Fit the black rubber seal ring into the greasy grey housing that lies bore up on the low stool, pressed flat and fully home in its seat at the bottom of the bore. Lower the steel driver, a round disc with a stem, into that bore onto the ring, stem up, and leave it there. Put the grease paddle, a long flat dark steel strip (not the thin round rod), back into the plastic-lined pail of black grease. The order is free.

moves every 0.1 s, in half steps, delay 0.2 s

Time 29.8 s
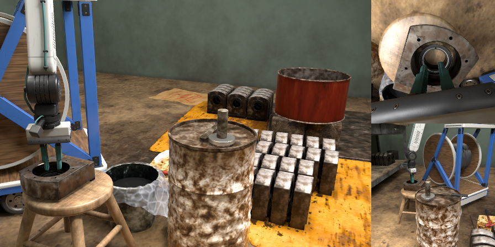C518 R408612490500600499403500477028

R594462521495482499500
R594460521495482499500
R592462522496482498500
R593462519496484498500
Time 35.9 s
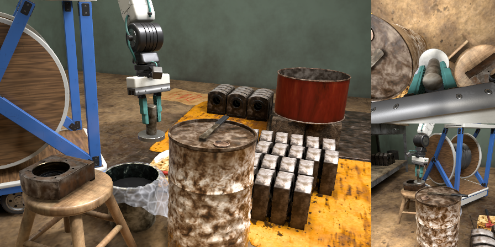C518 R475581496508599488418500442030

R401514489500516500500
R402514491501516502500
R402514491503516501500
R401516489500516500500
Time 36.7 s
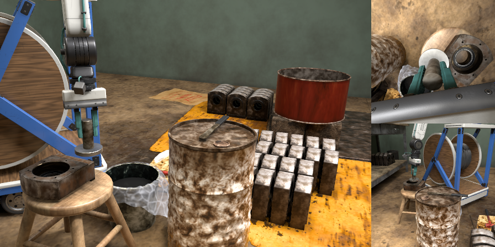C518 R431590491505599487407500464030

R417514494500516500500
R444518496500510500500
R472520496
R490512499500502500500
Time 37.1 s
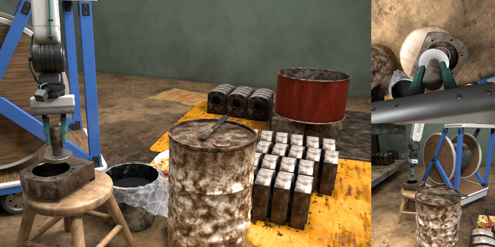C518 R410595489503599486403500476030

hold
hold
hold
R500512500
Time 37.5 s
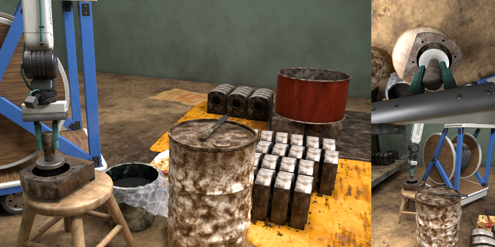C518 R406598488503599486402500479030

R500530500
R499538503
R500534500
R500524500
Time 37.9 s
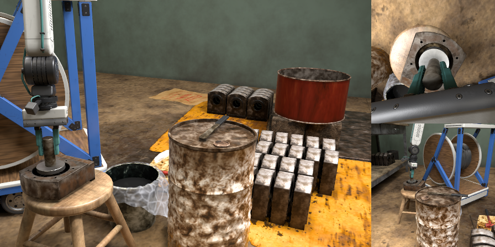C518 R406604488503599486402500479030

R500512500
R500506500
R500508500
R500506500
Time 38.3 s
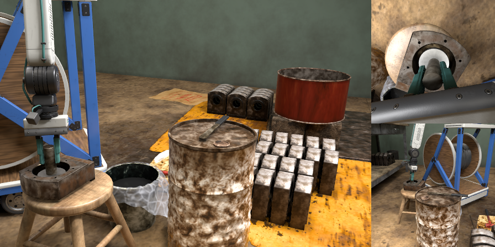C518 R406609488503599487402500479030

hold
hold
R500494500500500500500
hold
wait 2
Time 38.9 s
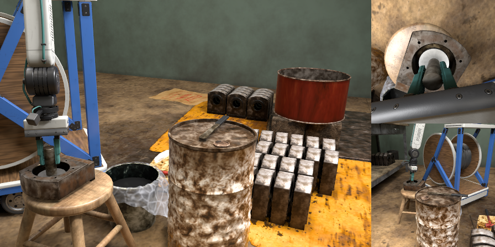C518 R406609488503599487402500479030

hold
hold
hold
hold
hold
R500500500500500500512
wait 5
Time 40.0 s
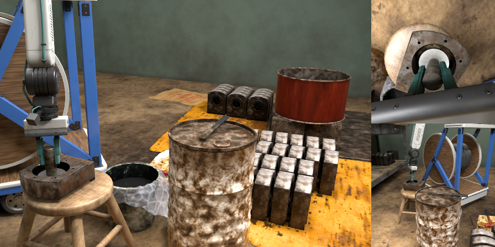C518 R406610488503599487402500479030

hold
R499510503505500501500
R499520505513500502500
R499524505516500504500
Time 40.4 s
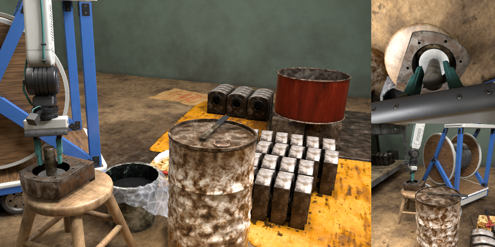C518 R406610488503599487402500479042

R499526505516500504500
R500530504511500503500
R500530500
R500518500
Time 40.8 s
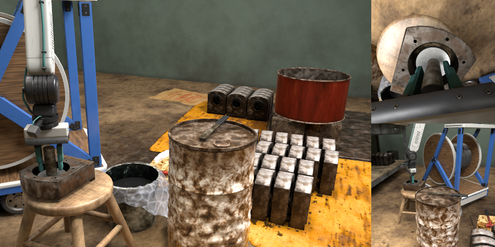C518 R406615489500600499402500479042

hold
R498506501
R500500500
hold
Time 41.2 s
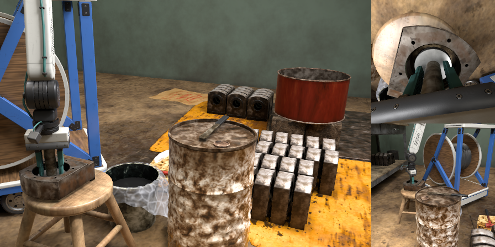C518 R406618489500600500402500479042

hold
R500500500
hold
R500500500500500500460
R500502500500500500460
R500504500500500500460
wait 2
R499504503500500500490
R499504503500500500490
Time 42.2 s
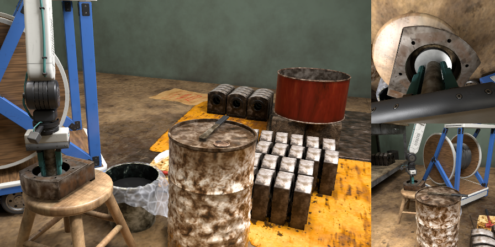C518 R406618489500600500402500479030

R499504503500500500490
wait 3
R500492500
R500482500
R499480498
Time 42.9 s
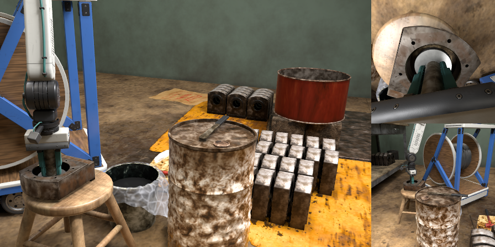C518 R406618489500600500402500479030

R501490497
R500504500
R499516503
R498512501
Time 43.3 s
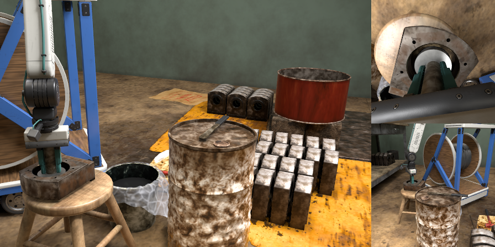C518 R406617489500600500402500479030

R500502500
R500488500
R502474499
R501472497
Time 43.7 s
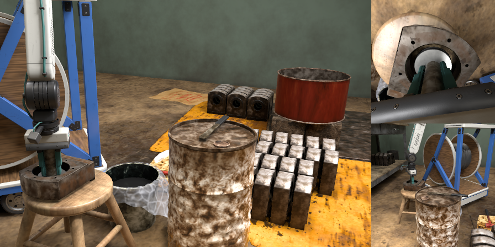C518 R406618489500600500402500479030

R499488498
R498512501
R500524500
R501518502
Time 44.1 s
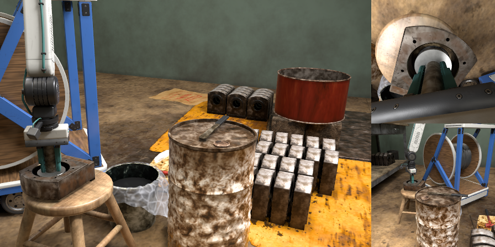C518 R406616489500600500402500479030

R500502500
R502486499
R502470499
R501470497
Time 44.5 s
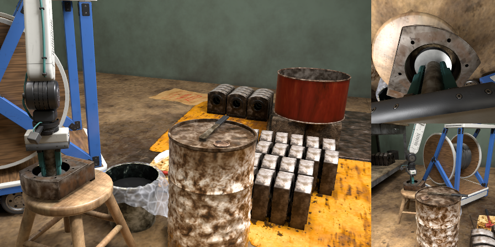C518 R406618489500600500402500479030

R499488498
R498512501
R499528503
R499520503
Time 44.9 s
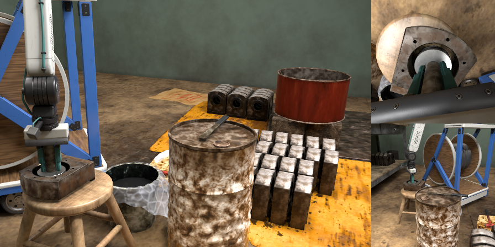C518 R406616489500600500402500479030

R500494500
hold
hold
hold
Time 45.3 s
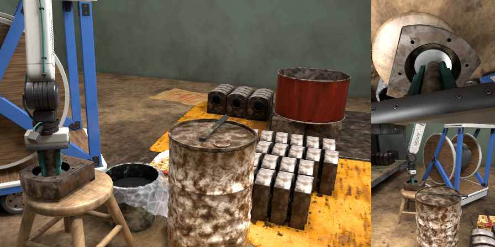C518 R406618489500600500402500479030

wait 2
R500496500
R500500500
R502494499
R501482497
R501474497
R501480497
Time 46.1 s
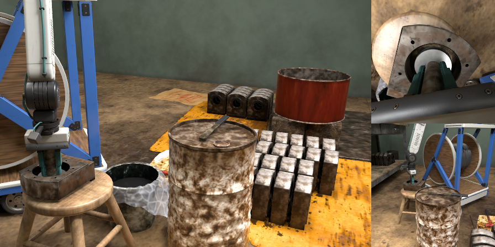C518 R406618489500600500402500479030

R500498500
R500518500
R499526503
R499514503
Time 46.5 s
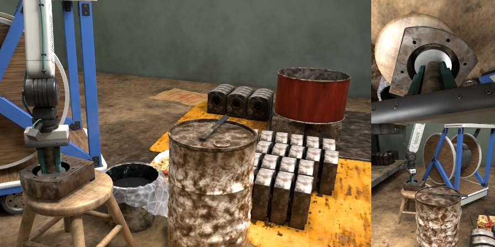C518 R406617489500600500402500479030

R501502502
R500484500
R500472500
R501474497
R500494500
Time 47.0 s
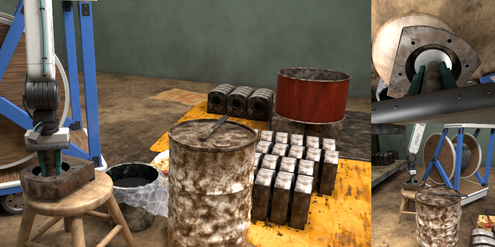C518 R406618489500600500402500479030

R498520501
R498528501
R499516503
R501504502
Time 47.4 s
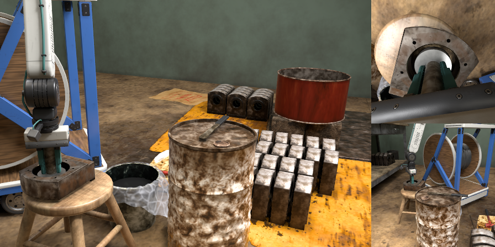C518 R406618489500600500402500479030

R500488500
R502478499
R501478497
R500494500
